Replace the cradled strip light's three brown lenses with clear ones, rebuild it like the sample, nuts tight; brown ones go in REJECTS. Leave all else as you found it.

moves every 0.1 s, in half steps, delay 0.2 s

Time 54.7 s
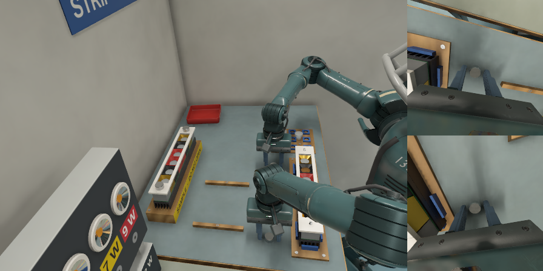C534 R542678455500600500405500530038e588618514 L526679382499600500402500522038e554593318

R500436500500594500500 L506402506e531468492
R500432500500600500500 L515402514502500499500e530468500
R501434502500602500500 L534422531501500497540
R504438505500602500500e516460492 L556454553499500498540
R513450513502602499506e525462498 L568482570498500501540
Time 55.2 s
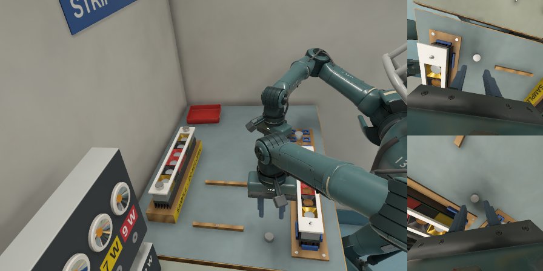C534 R542662455500600499458500591038e590610512 L529656385500600500402500522039e561584318

R522460520502600499500e532472506 L574492574
R533472529500600500500e542486517 L576494575
R540484537501602502500e553494524 L576496573
R546492543501602502500 L570498569
R551494544500600500500 L558500558
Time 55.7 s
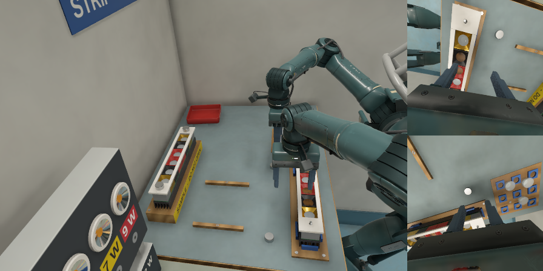C534 R549652461500600500549500587044e601603515 L549653405499600499402499522079e565577333

R551496544500600500500 L540504541
R551496544502602499500e562514526 L522514520
R546496543502594499500 L506516506
R540496537500582500500 L501510502
R531498528499564498500
